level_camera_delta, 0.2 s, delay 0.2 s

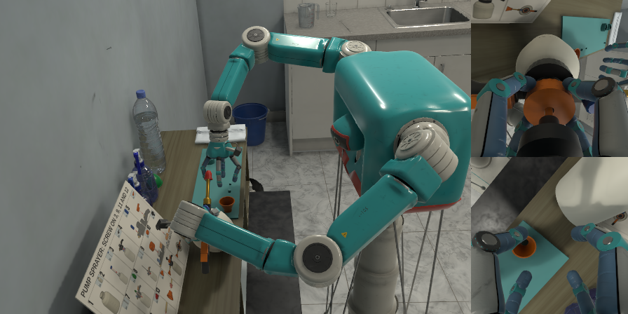R -108 808 1168, -3 96 -26, -100 -1 7, 68, tips 0 -41 123, 41 0 123, 0 40 123, -41 0 123. L -143 784 918, 4 70 71, -67 -51 54, 44, tips 0 28 122, 29 0 122, 0 -29 122, -29 0 122. Base. Camera 981, -4 53 85, 100 8 0

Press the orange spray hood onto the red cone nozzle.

R505554531521439509501t500500500i500500500m500500500r500500500 L500499500501500500486t500470483i457499471m505541475r539498475 B500500500
